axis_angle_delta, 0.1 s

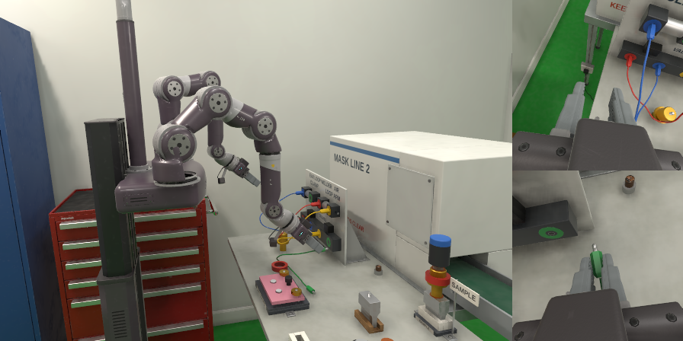R 514 -120 86, 72 1 -70, 1 -100 1, 14. L 387 286 237, 73 10 -67, 14 -99 0, 33. Base. Camera 69 -1228 594, 21 96 -19, 98 -22 -3

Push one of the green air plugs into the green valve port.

right position: 1.1 2.4 -0.3; gripper: 0.0
left position: 0.0 0.0 0.0
base: 0.0 0.0 0.0
